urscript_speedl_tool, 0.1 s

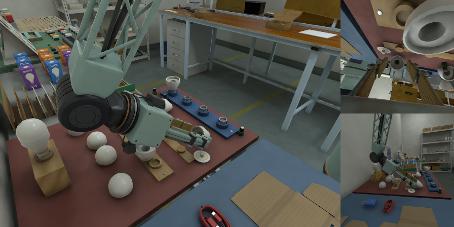R 70 395 464, 68 59 42, -57 7 82, 75. Base. Camera 436, 0 57 82, 100 0 0

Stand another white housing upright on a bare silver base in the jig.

speedl(in_tool([-0.004, 0.000, 0.018, 0.00, 0.00, 0.00]), a=5)
rq_move(176)
set_base([0.000, 0.000, 0.00])
